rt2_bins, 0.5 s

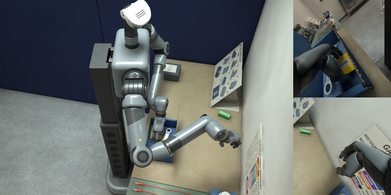R 529 -299 1105, 0 0 -100, 93 38 0, 32, tips 17 23 123, 26 71 125, 6 71 125, -15 71 121. L 170 -68 825, 0 -1 -100, 14 99 -1, 67, tips 17 -7 124, 28 -90 125, 6 -90 125, -13 -42 57. Base. Camera 177 -1084 2406, -4 64 -77, 100 3 -2

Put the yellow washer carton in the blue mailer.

0 128 128 128 128 128 128 170 128 128 128 128 128 128 128 128 128 128 128 128 128 128 124 128 128 128 57 127 144 129 129 118 128 128 117 128 128 128 128 128 128 128
